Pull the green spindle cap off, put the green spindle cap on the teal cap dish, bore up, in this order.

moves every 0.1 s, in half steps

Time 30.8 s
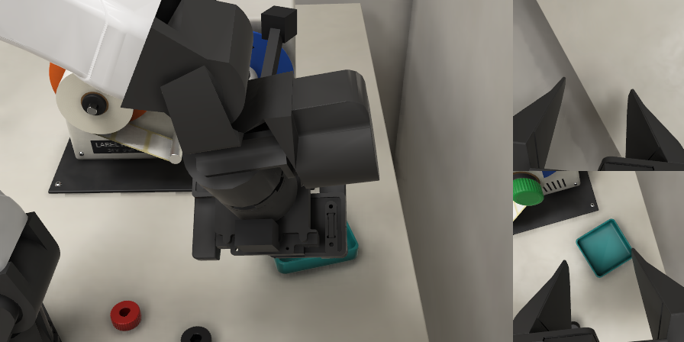C540 R502600367519582553597491478075 L420598492554584500440538429075

R500500500500500500497
R496500499496482489500
R486500503491454474497
R480498503483426457500
R473498503480404443496
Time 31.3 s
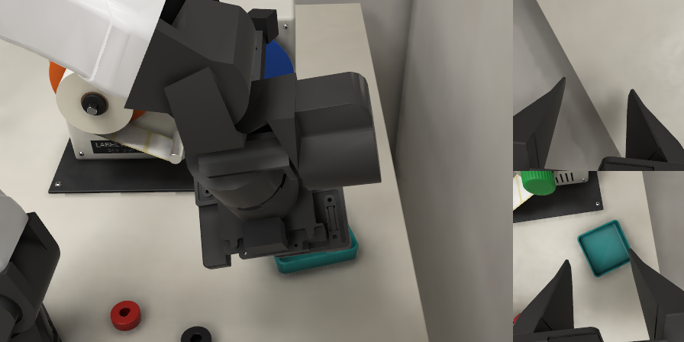C540 R501601368518583553598482494066 L420598492554584500440538429075

R474494498478392436500
R475494494474388433500
R473496490474388433500
R473496490474388433494
R473494488474390431500
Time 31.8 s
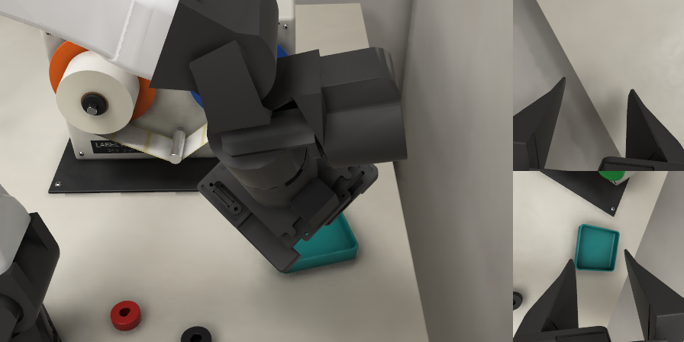C540 R497599367518582554573453549060 L420598492554584500440538429075

R472488486473390429497
R474486486473390427500
R476482485474392426497
R478480486474392424500
R481480488474394424497
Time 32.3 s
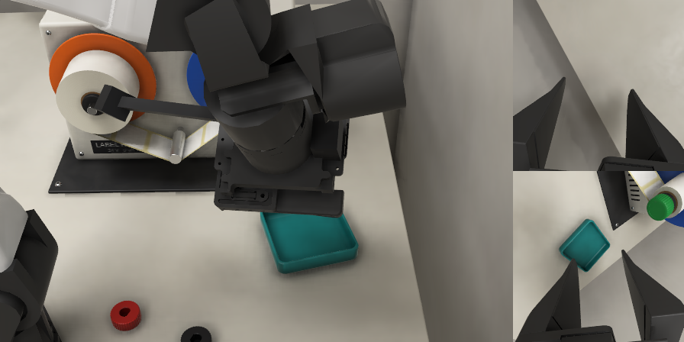C540 R493598367518582554514443581051 L420598492554584500440538429075

R480488490475394428500
R474500492476394432497
R479502495476396430500
R491500499474396426500
R497500503476398424500
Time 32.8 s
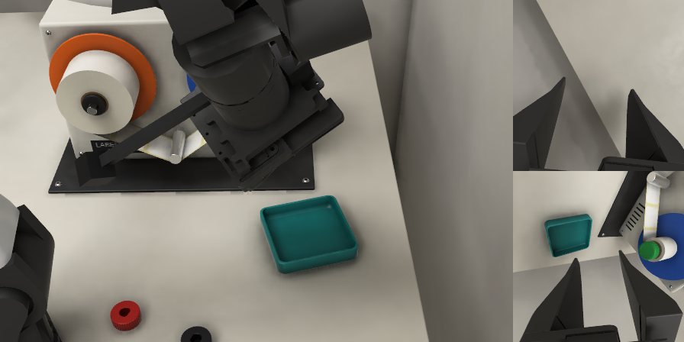C540 R490596367518581556455457578048 L420598492554584500440538429075

R500502506475398422500
R504504511475400422500
R506504517475402422500
R508504523478406425500
R509504526480414431500
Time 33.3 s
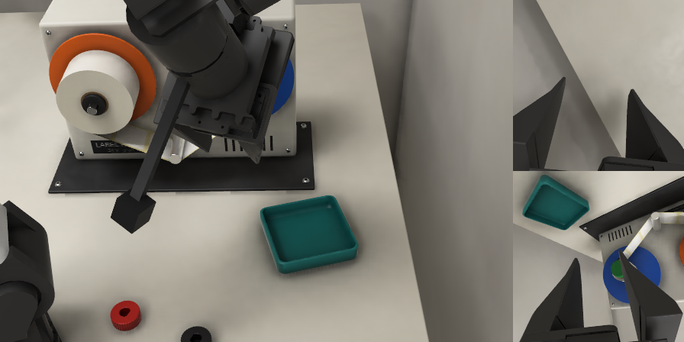C540 R488596371520579558407496537048 L420598492554584500440538429075

R507506527483426440500
R507508525484438448500
R503508520488452460500
R497510516492464471500
R497510510
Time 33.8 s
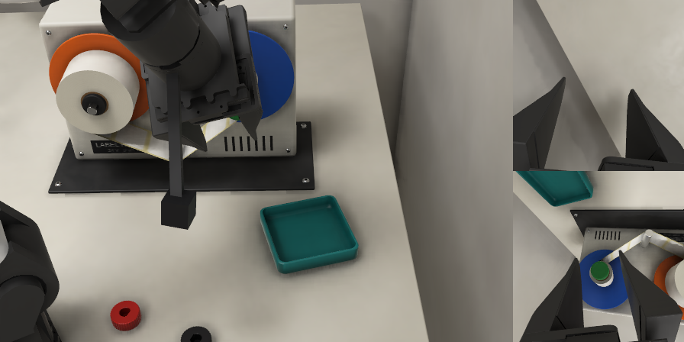C540 R487596376519578560402519506048 L420598492554584500440538429075

R500508506496486489500
hold
R504504501
hold
R513500512499504496500
R528492533503514497500
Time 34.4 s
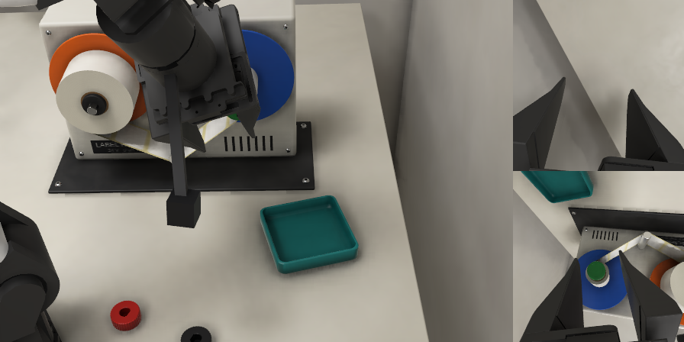C540 R486597376518578560402521502048 L420598492554584500440538429075

R537490551504518501500
R539490563505520502500
R539486563505518502500
R534482560506514500500
R526482550
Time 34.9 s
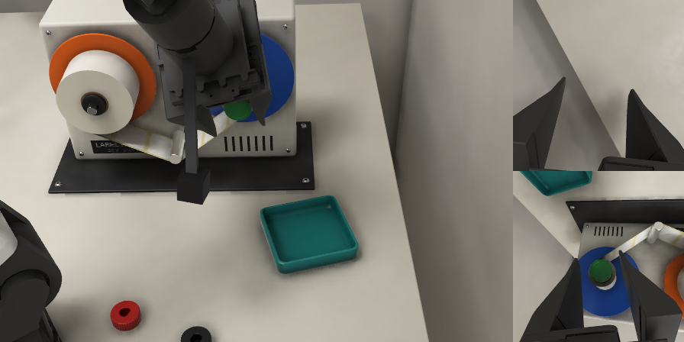C540 R489598385518579559402517507048 L420598492554584500440538429075

R520486540504508499500
R517488530504506499500
R515488524
R515486518503502497500
hold
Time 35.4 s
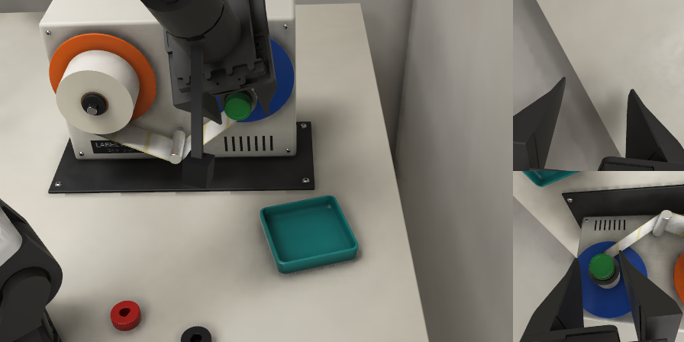C540 R490598389517579559402515509048 L420598492554584500440538429075

hold
hold
hold
R503486508501502496500
R495484504499502498492
R492482503
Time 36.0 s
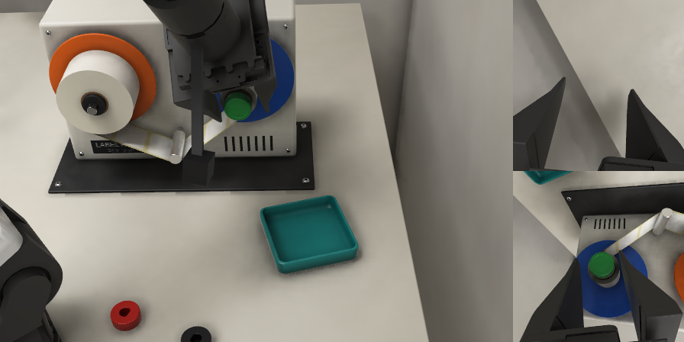C540 R489598389517579559401515509048 L420598492554584500440538429075

hold
hold
hold
hold
R501484502501502496495
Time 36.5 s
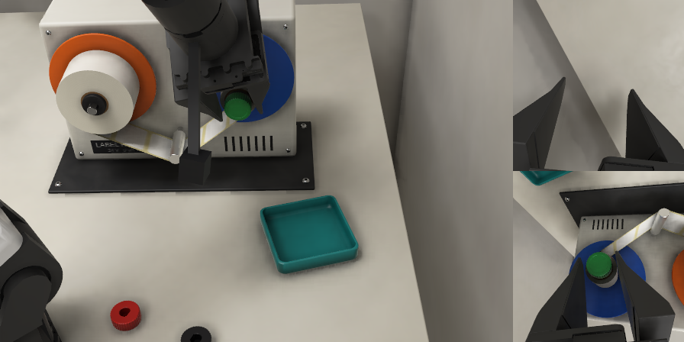C540 R489598389517579559401514509035 L420598492554584500440538429075

R501488502501500497500
R501494504501500497466
R501496504502500499500
R501496504
hold
R499500498500500500500
R493518468487508505500
R487536437474514509500
R479548416465520514500
R473556399457522517500
R466562385452524521500
R462568371447528523500
R458572360441530525500
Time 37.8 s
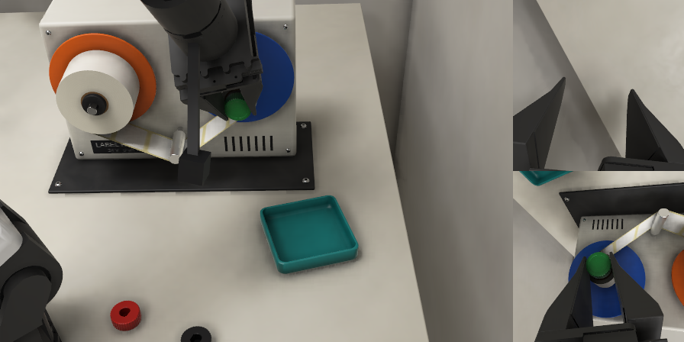C540 R489598388518580558402514511027 L420598492554584500440538429075

R454576351437530526500
R450578344431532528500
R446582339428532529500
R443578355434526529500
R455542406455514522500
